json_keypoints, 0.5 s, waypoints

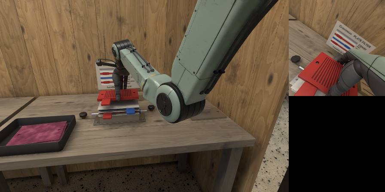R 552 -397 973, 7 1 -100, 46 -89 2, 115, tips 19 -12 148, 27 122 150, 5 122 150, -16 122 146. Base. Camera 158 280 1261, 32 -87 -37, -94 -35 0
{"arm": {"points": [543.0, -398.6, 1092.4, 520.3, -337.6, 971.1, 582.8, -457.2, 974.3], "thumb": [19.1, -12.4, 147.6], "index": [27.2, 121.6, 150.1], "middle": [5.1, 121.6, 150.4], "ring": [-15.9, 121.7, 145.5]}, "base": [0.0, 0.0, 0.000]}

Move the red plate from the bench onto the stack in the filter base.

{"arm": {"points": [543.3, -398.2, 1069.0, 523.6, -344.1, 947.9, 580.0, -449.7, 950.8], "thumb": [20.5, 31.4, 152.5], "index": [26.3, 102.4, 154.2], "middle": [6.0, 109.8, 150.0], "ring": [-15.1, 116.9, 146.4]}}
